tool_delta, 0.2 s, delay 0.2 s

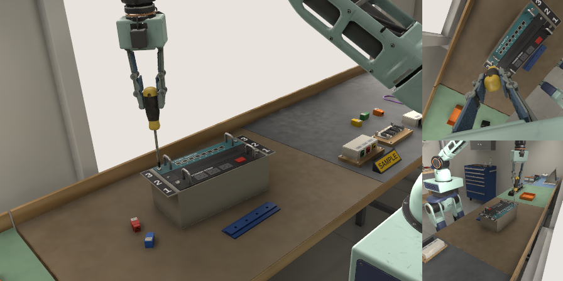R -159 345 944, 0 100 -1, 100 0 -5, 31. Base. Camera 639, -3 44 90, 100 6 0

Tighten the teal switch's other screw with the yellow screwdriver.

R500501508499499524469 B500500500
